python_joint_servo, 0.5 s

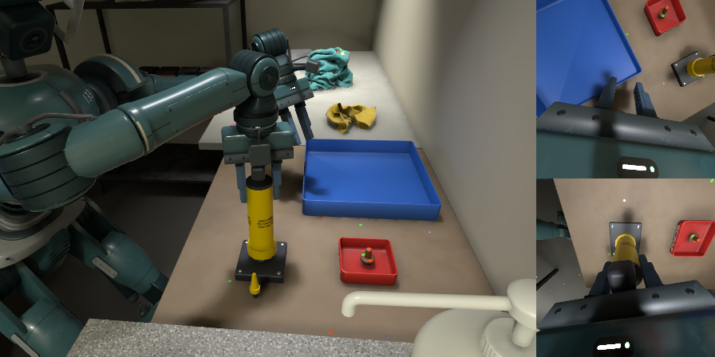R joints 107 9 -90 68 -75 98 -56, 509 -9 164, 0 -1 -100, 90 44 0, 45. L joints 73 50 -46 104 76 -97 18, 522 235 163, 41 -21 -88, -46 -89 0, 32. Torso joints 258. Base. Camera 717 -550 539, -29 81 -51, 95 32 -3
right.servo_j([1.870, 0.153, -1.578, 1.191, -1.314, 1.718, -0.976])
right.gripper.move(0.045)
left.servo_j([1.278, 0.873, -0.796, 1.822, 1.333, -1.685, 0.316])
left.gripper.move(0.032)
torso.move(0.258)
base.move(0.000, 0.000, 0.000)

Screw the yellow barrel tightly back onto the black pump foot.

right.servo_j([1.859, 0.156, -1.583, 1.200, -1.322, 1.707, -0.974])
right.gripper.move(0.036)
left.servo_j([1.278, 0.872, -0.796, 1.821, 1.333, -1.685, 0.315])
